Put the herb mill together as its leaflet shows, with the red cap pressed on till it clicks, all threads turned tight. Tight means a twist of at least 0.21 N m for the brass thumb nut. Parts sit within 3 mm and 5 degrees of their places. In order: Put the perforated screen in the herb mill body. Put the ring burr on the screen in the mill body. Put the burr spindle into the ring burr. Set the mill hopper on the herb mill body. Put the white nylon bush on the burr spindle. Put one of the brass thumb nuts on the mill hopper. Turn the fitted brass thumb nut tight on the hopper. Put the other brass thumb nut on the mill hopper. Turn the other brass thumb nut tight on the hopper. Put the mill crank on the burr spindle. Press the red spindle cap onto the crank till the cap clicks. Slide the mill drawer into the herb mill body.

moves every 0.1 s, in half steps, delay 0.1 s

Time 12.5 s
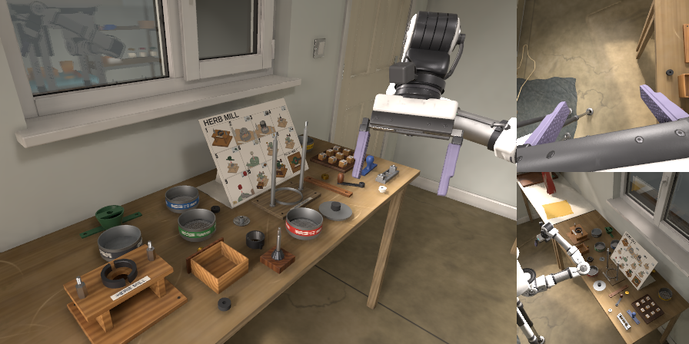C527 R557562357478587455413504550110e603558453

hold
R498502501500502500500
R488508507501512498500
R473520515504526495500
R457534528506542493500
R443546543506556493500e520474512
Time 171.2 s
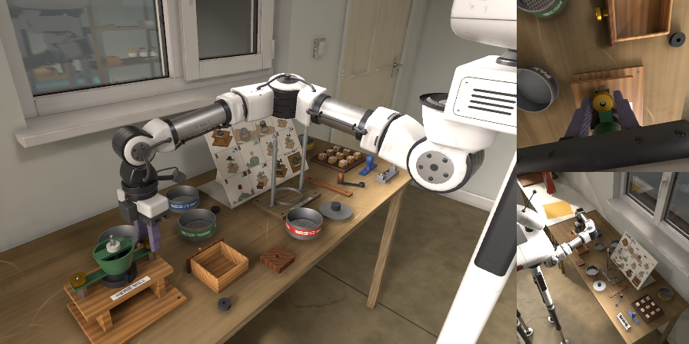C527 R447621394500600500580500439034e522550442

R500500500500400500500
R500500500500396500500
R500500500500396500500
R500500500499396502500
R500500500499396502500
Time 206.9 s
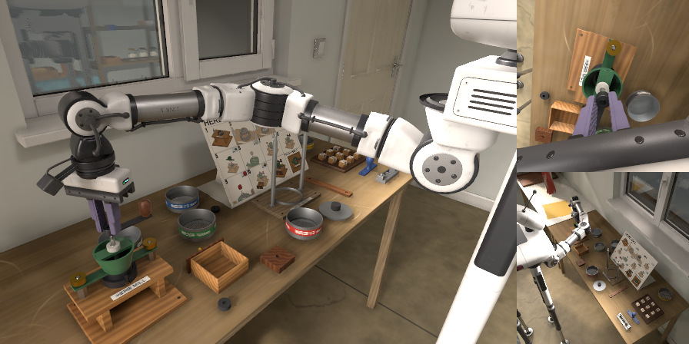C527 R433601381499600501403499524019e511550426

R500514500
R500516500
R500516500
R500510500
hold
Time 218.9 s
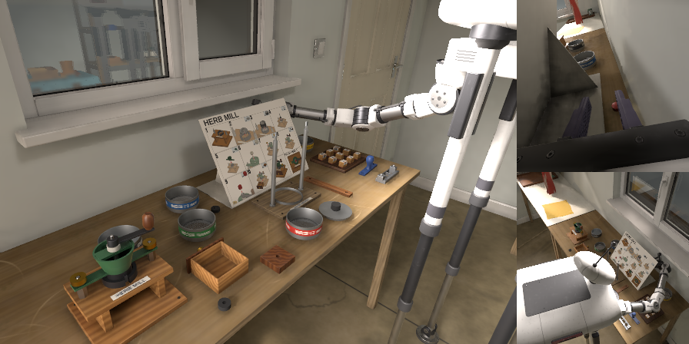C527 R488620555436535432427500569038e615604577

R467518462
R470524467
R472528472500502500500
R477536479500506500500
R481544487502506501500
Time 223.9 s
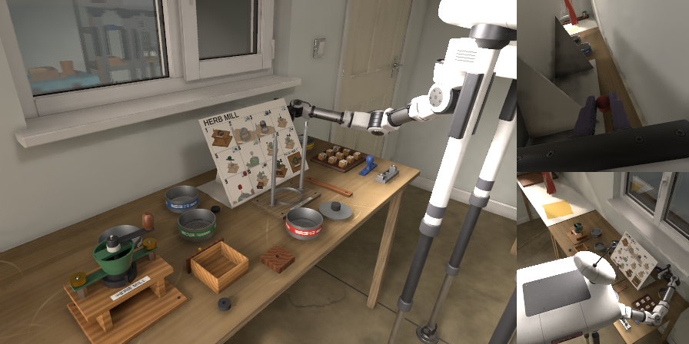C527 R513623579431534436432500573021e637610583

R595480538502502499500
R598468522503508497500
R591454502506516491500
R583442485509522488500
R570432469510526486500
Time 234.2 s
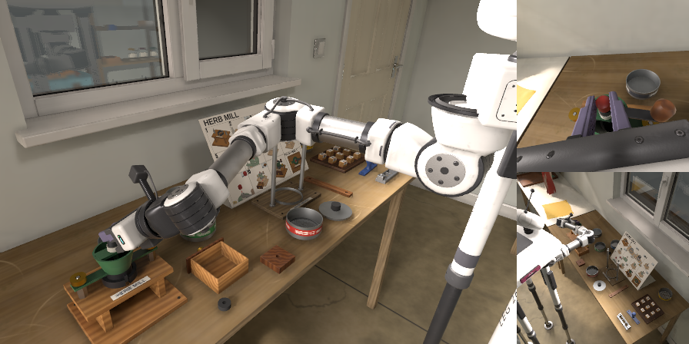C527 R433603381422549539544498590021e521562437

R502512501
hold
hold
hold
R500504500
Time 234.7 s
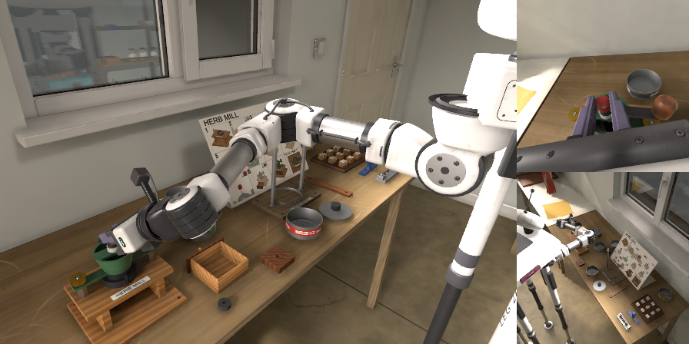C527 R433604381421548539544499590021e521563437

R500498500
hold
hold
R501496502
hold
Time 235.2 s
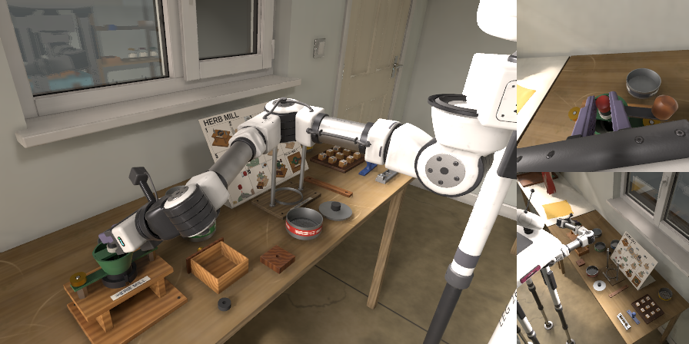C527 R433604381422549539544499590021e521563437

hold
R502498501502500501519
hold
hold
hold
hold
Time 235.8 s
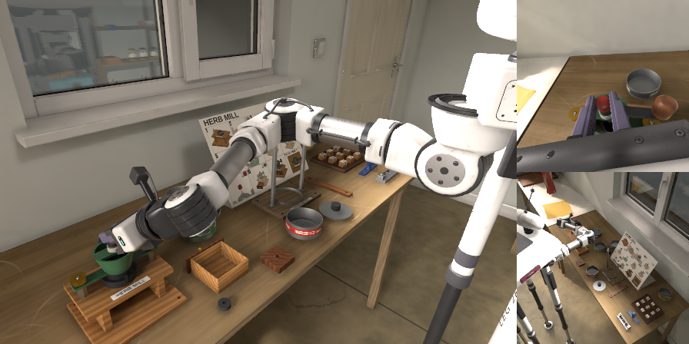C527 R433604381422549539543499590023e521562437

hold
hold
hold
R500468500503498497500
R504440501506496491500
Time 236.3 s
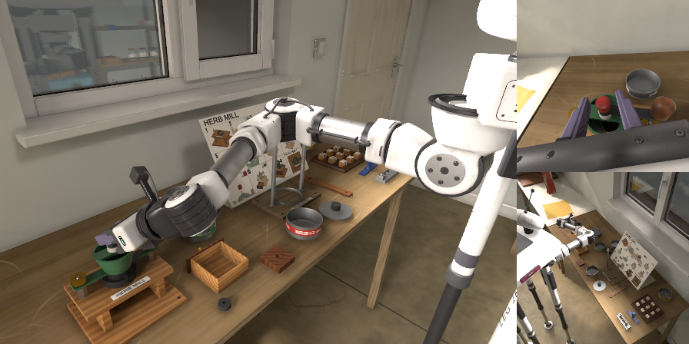C527 R433603381422549539543498590040e521562437

R514450504511492482503
R523476506515488475500
R529492508518484472500
R531498506519482470500
R533498507517482469500
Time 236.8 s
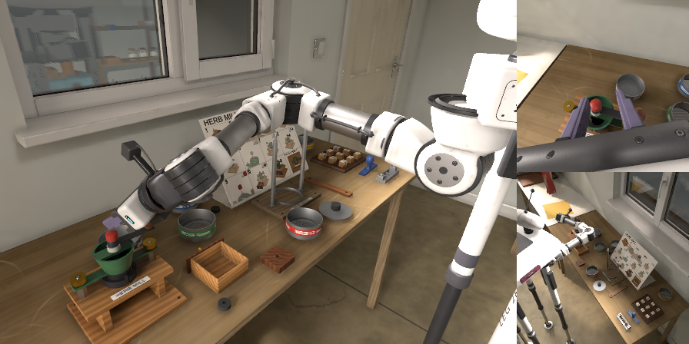C527 R438594383429559538531478592043e523552438

R533500509514480471500e516466509
R533502509514480471500e518470511
R532502511514480471500
R532502511514478473500
R532502513512478472500
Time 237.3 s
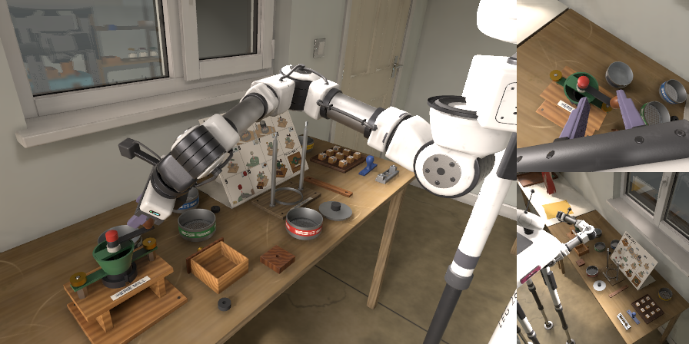C527 R447594385440572535505460591043e527544441

R531502515510476472500
R529502516509476474500
R528504518509476474500
R528502518509474474500
R528502520507474475500
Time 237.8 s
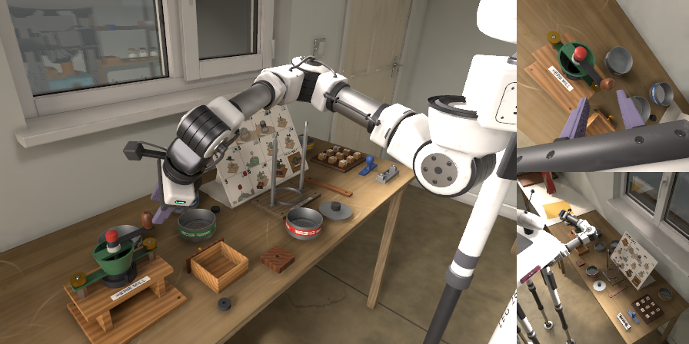C527 R456595389453583530473454585043e533540446

R525502521505474474500
R523502523505472474500
R520502524504472476500
R520502526502472478500
R517502528502470478500
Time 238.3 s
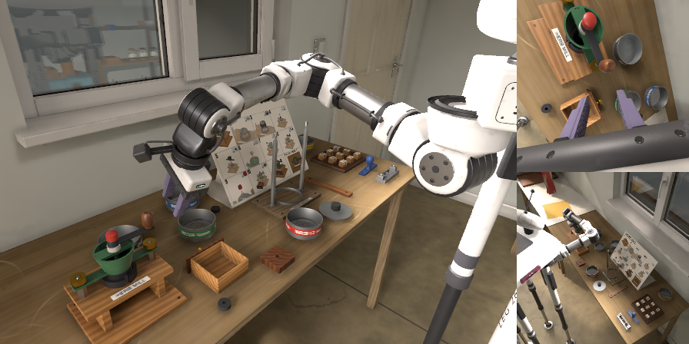C527 R462595395466591523442460571043e539539450

R515504527500470477500
R511506528500470477500
R509510527499470479500
R510514525497470481500
R508520523495468480500
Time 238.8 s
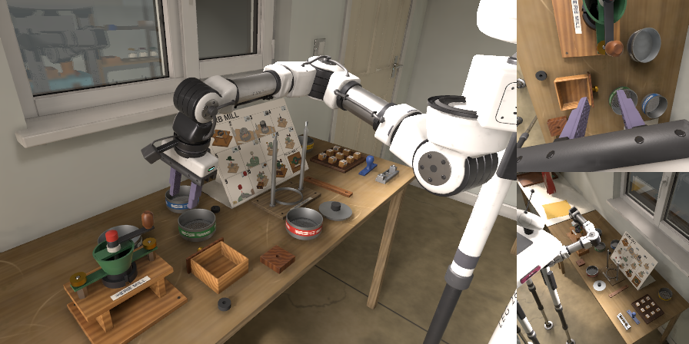C527 R466597403480597515418475551043e543541454

R505522520495468480500
R504526518495468482500
R504526518494468484500
R504526518492468483500
R502528515490468485500
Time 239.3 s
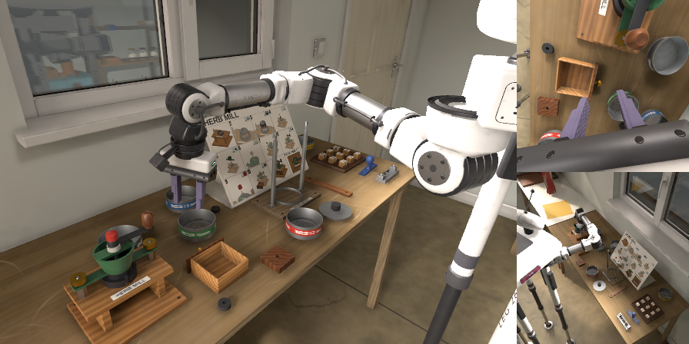C527 R467603408494600506403493524043e544547457

R503528513490468485500
R503528513489468487500
R501528511487468488500
R501528511487470488500
R501528511487470488500
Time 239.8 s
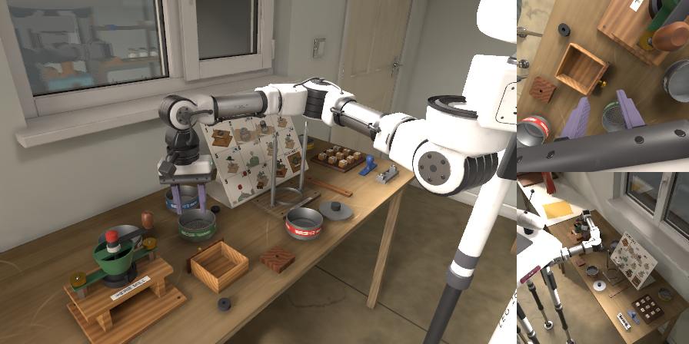C527 R468611412507600494400507494043e543555457

R501528511484468489500
R501528511484468491500
R501526511484468491500
R501528511482468491500
R501528511481470493500
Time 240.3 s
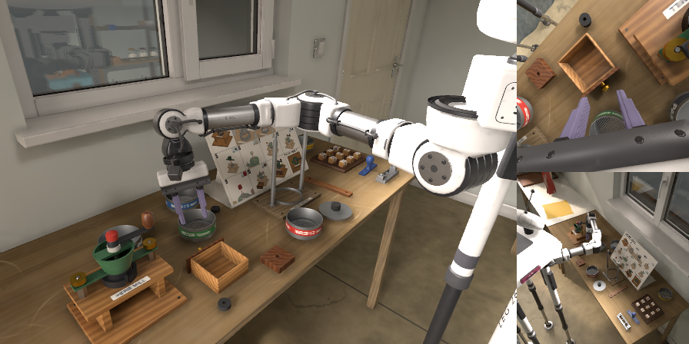C527 R468618415520597483408512463043e541563456

R501528511479470494500
R501526511478470496500
R501526511478472496500
R502528509478472496500
R500530508480476499500
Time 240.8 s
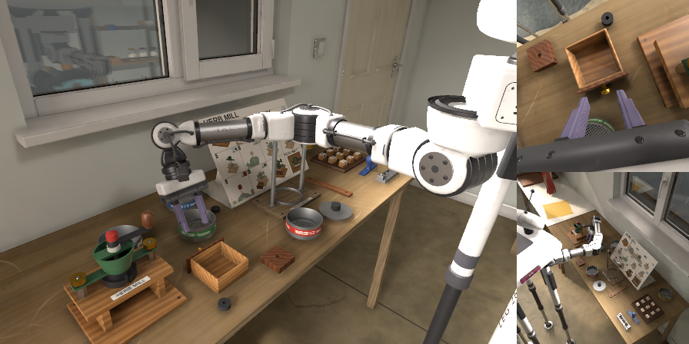C527 R469626418531591471423506437043e539571454

R501528504484482500500
R501518502492490500500e495498496
R499510502498496499500e498482499
Re498488499
hold
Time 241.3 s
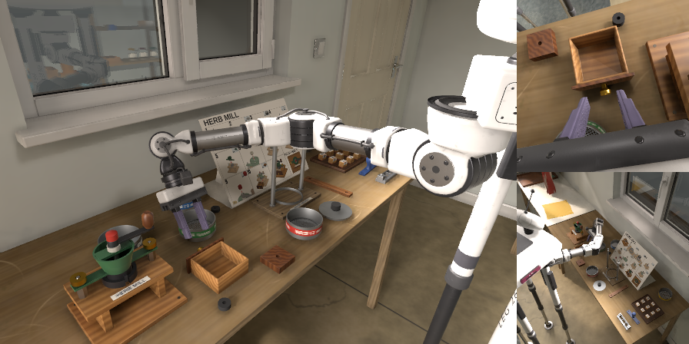C527 R469631419535588466431500428043e537574452

hold
R509526490
R516552479
R515558481500498500500
R509552488
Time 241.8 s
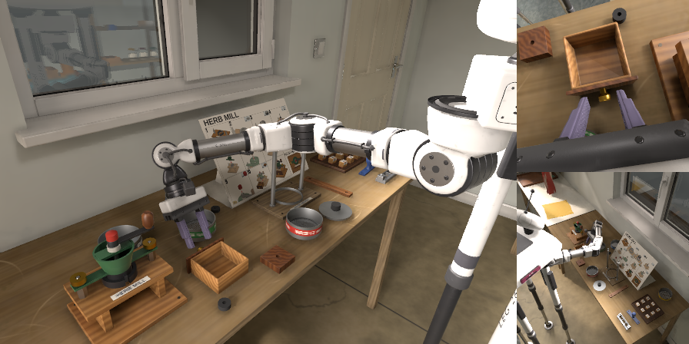C527 R471638416535588467431500428043e538576452

R508542492
R506532493
R502518499
R502508499
hold
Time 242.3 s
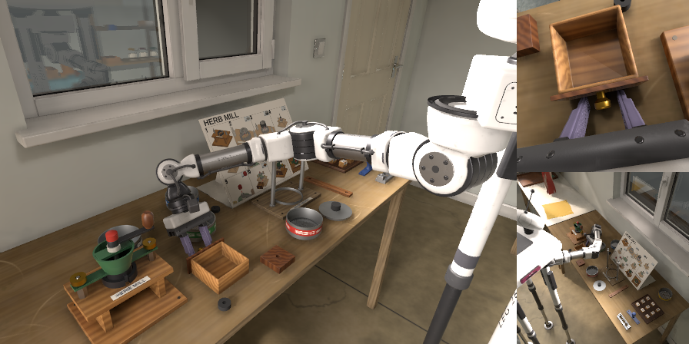C527 R472647415535588467431500427043e538581452

R500502500
hold
hold
R500498500500500500460
R500498500500500500460
R500500500500500500460
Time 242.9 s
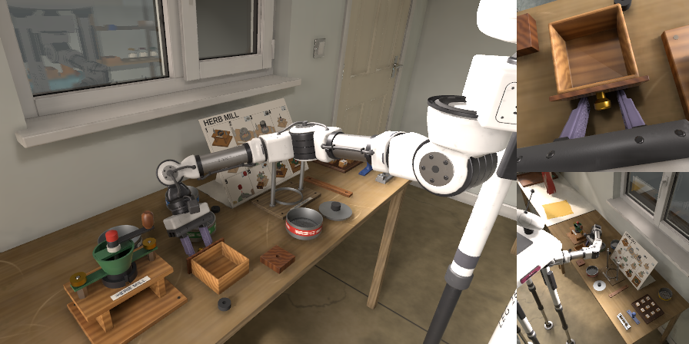C527 R472647415535588467431500427043e539582452

hold
R500500500500500500473
hold
R501496498
R503476497
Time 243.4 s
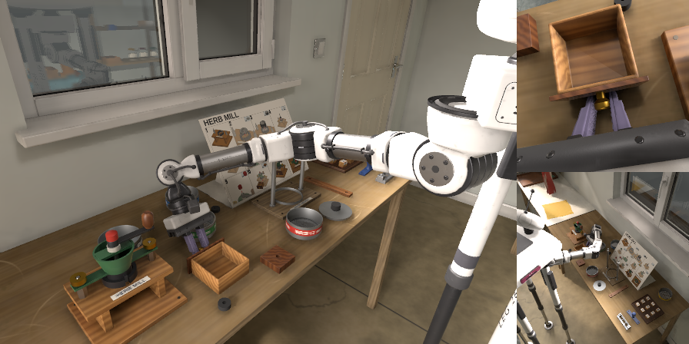C527 R472647415535588467431500427020e539582452

R508454494500502500500
R515452490500510500500
R524460488500518500500
R526474486498528499500
R526486488498536499500
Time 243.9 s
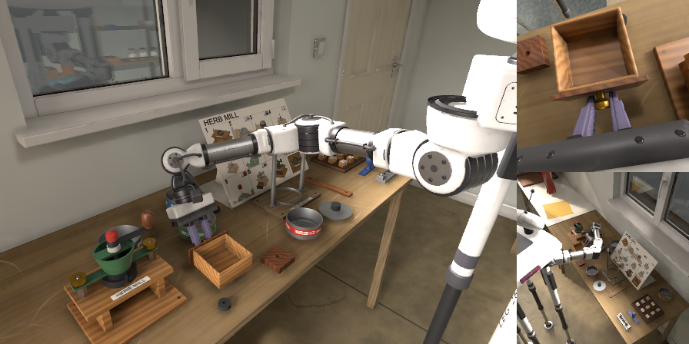C527 R476638412532588465426500433020e543578456

R524492488501538498500
R525492486501538498500
R525494484498536499500
R526496482498536499500
R526496480500538500500
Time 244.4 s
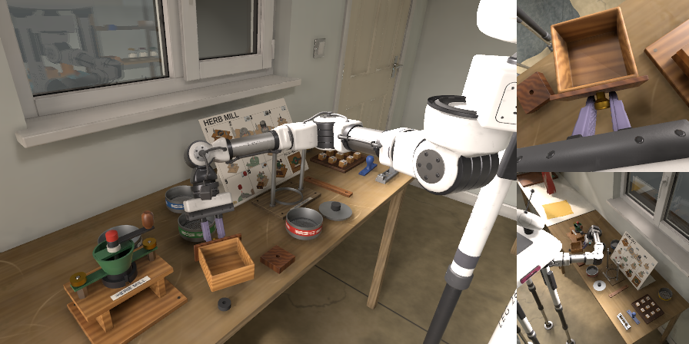C527 R483636408518588456407500462020e557579464

R524496480500538500500
R522496479498538499500
R523496477498538499500
R519496474500536500500
R518496474500536500500
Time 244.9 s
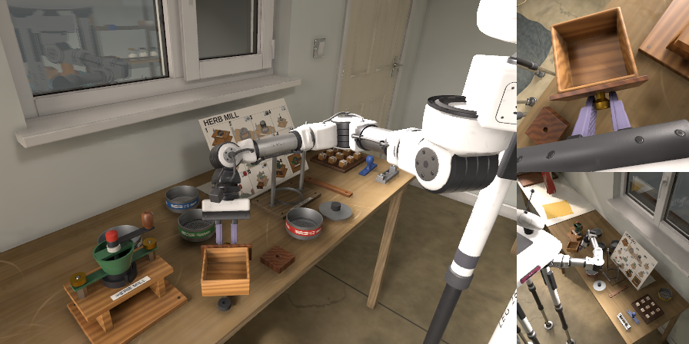C527 R489635403501588452400500498020e570580468

R516498471500538500500
R514498471500538500500
R512498470498538499500
R510498470498538499500
R509498467500536500500
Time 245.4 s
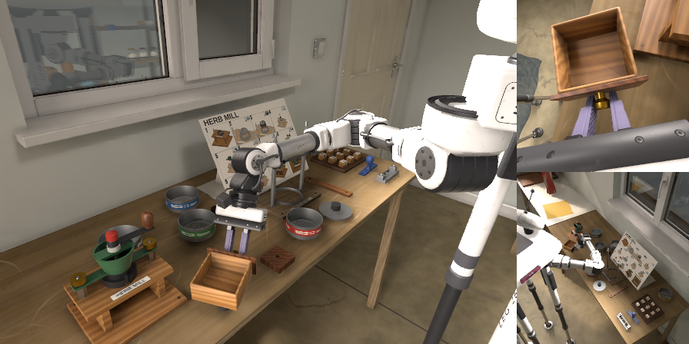C527 R493635395485588455406500533020e578578470

R507498467499536502500
R505498466499538502500
R503498466498538499500e487512494
R501500465498538499500e478520490
R499500465500538500500e472522490
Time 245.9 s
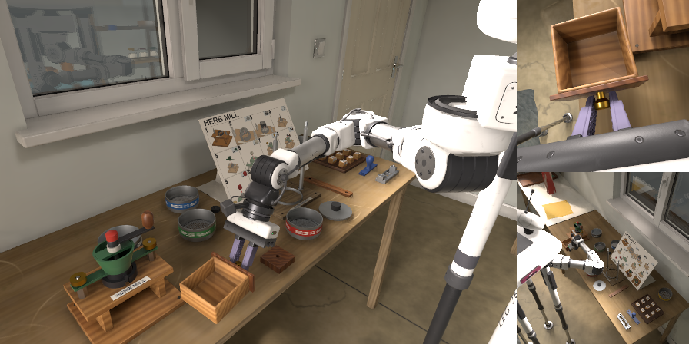C527 R495634385469588463423500564020e577578470

R498498462500538500500e462528486
R498500462500538500500e455530482
R496500462498538499500
R494500461498538499500
R492500461500538500500
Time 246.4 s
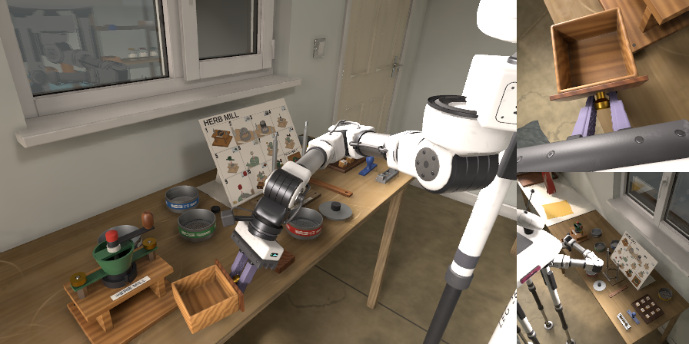C527 R494635375458588476450500587020e566586466

R492500461500538500500
R490500460500538500500
R488500461500538500500
R486500461500538500500
R484502460500538500500
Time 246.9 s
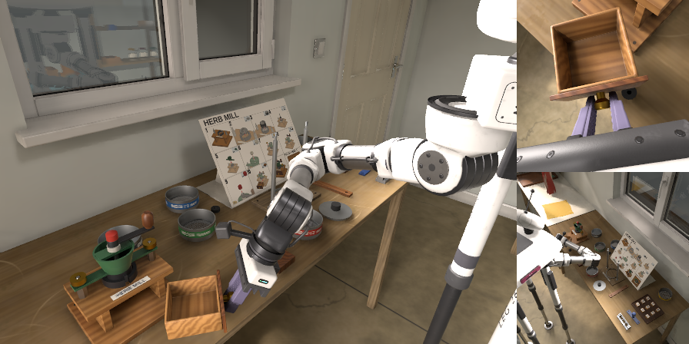C527 R492635365453588492484500599020e547594454

R481502462500538500500e424494436
R479502463500536500500e421462441
R476500465500536500500e423448440
R476502467500538500500e430448437
R473502470500538500500e438446438
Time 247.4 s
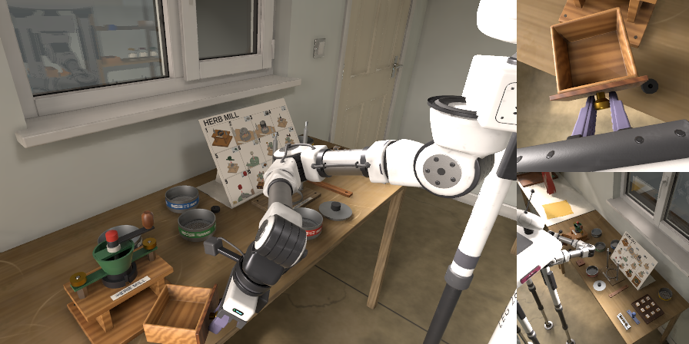C527 R486635354453588510520500598020e527591437

R470504473500536500500e446446438
R466506478500536500500e454448440
R465508482499538502500e462456442
R466508489499538502500e470466448
R466510495500534500500e477468456
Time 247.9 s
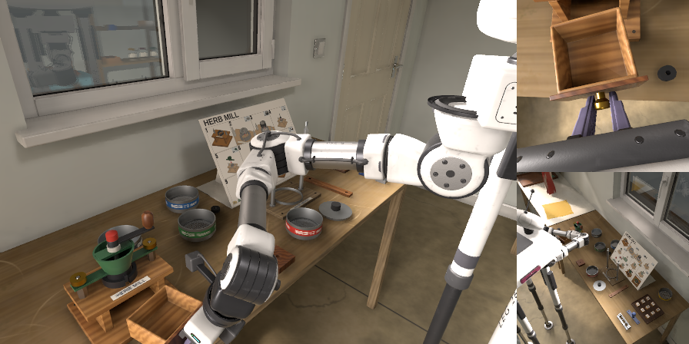C527 R477637348460588526554500584020e513577421

R465514505500524500500e486480474
R467516514500512500500
R480512513500504500500
R492504508
R498500501
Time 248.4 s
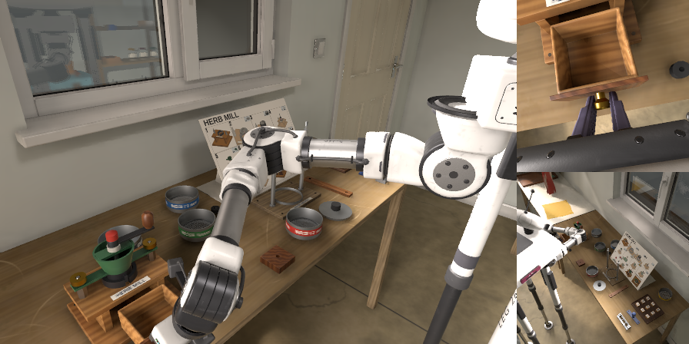C527 R469640349466588533569500572020e510573415

hold
hold
hold
R494512498
R488522499
R489518503
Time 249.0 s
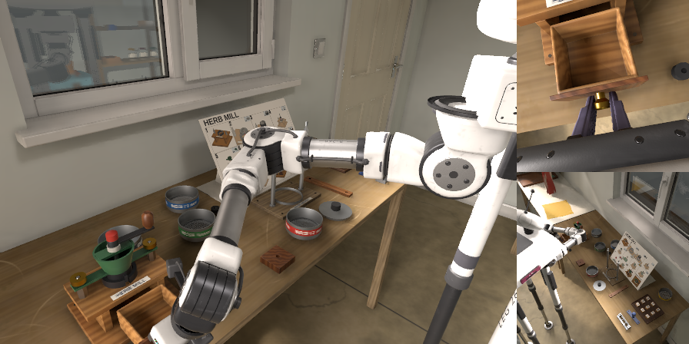C527 R468641349465588533569500572020e510574415

R490508508
R489504509
R489504511
R488502513
R486500513
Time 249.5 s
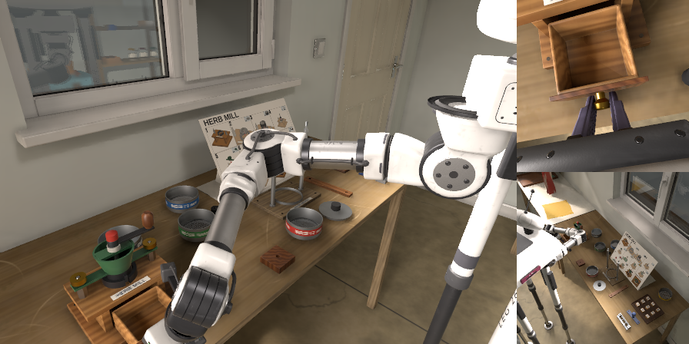C527 R465644351465588533569500572020e510575416

R492500508
R497500503
hold
hold
R478500519
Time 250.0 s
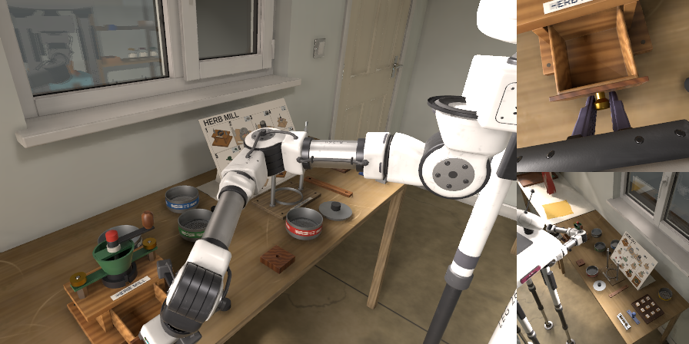C527 R463644353465588533569500572020e510575417

R458500538
R453500545
R458500540
R460500539
R464500534
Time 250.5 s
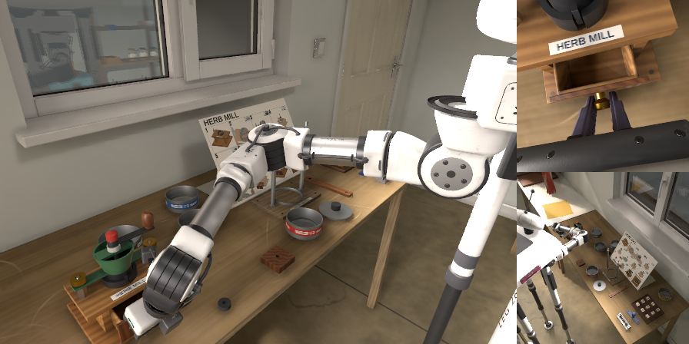C527 R453644363465588533569500572020e512574421

R472500526
R481502518
R487502511
R492502508
hold
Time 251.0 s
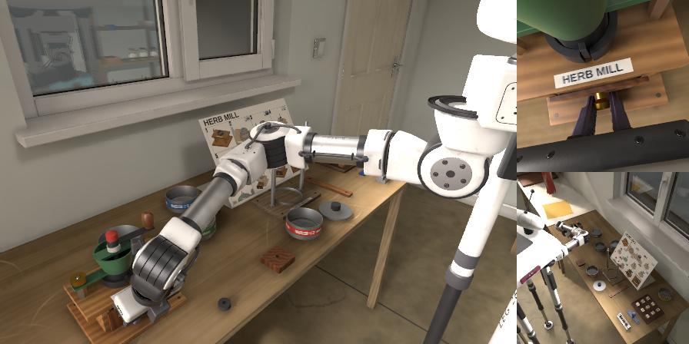C527 R447644368465588533569500572020e513573423

hold
R497502503499500502529
hold
hold
hold
hold
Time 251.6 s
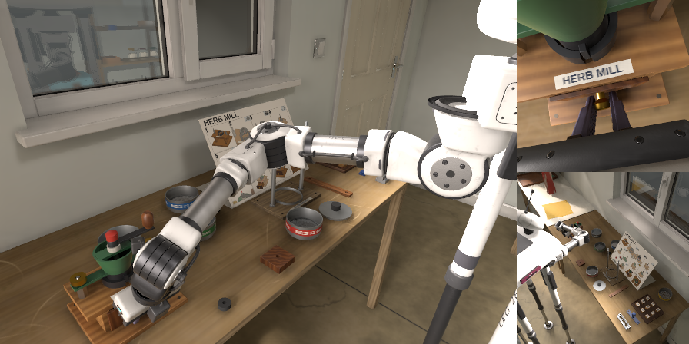C527 R447644368465588533569500572023e513573423

hold
hold
hold
R506488493
R523464477
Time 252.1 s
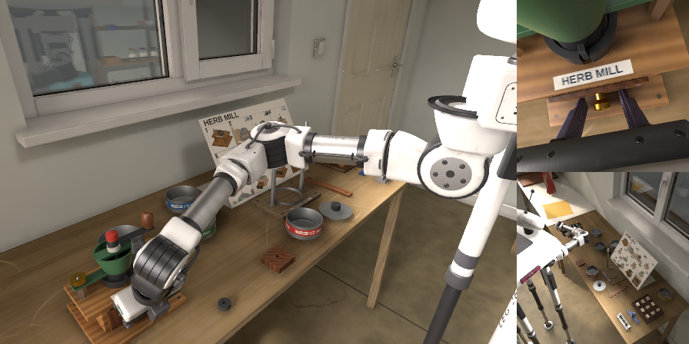C527 R447644368465588533569501572049e513573423

R537442464
R542432460
R539434463
R534438468
R530446473501500498500
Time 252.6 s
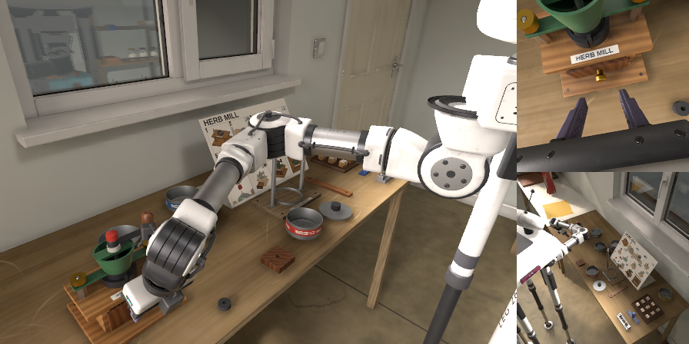C527 R456628359464588533569501573049e512566422

R525454478
R515468483
R506486493
hold
hold
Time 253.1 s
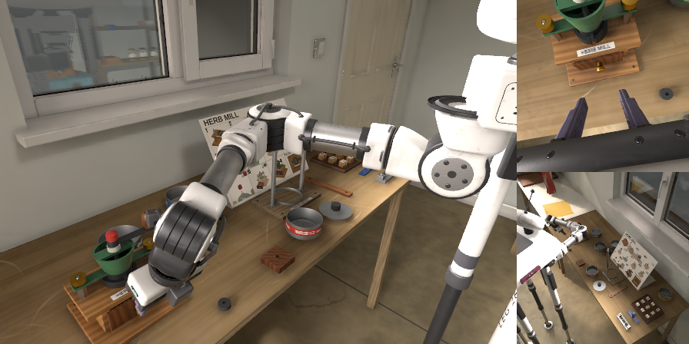C527 R461620355465588533569500573049e511562420

R500500500
hold
hold
hold
hold
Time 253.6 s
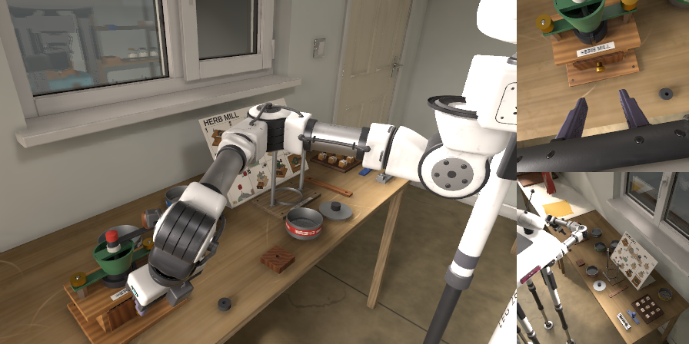C527 R461620355465588533569500573049e511562420

hold
hold
hold
hold
hold
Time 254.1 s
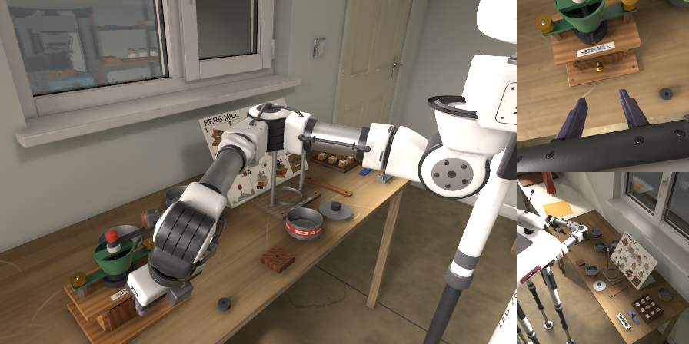C527 R461620355465588533569500573049e511562420

done
